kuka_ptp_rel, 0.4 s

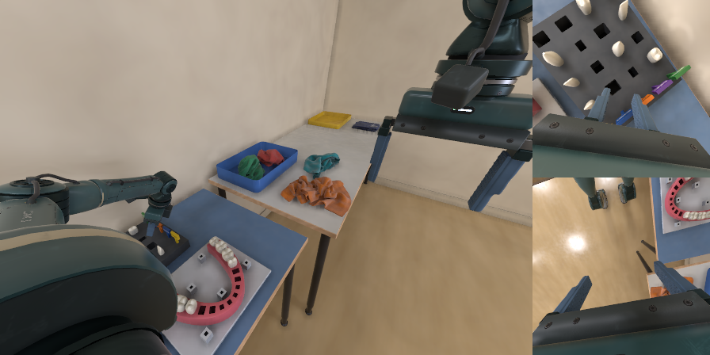R joints 125 11 -94 80 -56 98 -110, 417 6 493, 0 0 -100, 0 100 0, 110. L joints 23 83 -46 71 69 -80 -55, 282 690 115, -30 31 -90, 73 69 -1, 39. Torso joints 434. Base. Camera 103 52 645, 70 49 -52, 58 -82 0

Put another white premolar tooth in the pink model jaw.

L: PTP_REL {A1 -3.60, A2 3.08, A3 -2.19, A4 -1.48, A5 -2.43, A6 10.78, A7 -13.91}
